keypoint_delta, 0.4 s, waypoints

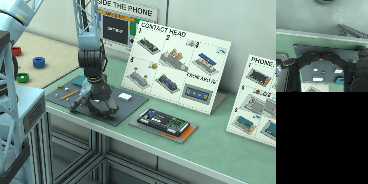R -113 967 1522, 10 98 19, -88 0 47, 9, tips 0 -18 158, 30 116 164, 0 13 160, -30 117 163. Camera 975, 2 49 87, 100 -3 0

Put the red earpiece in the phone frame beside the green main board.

R502486498493500504508500496t500501499i500495503m500497498r500494505
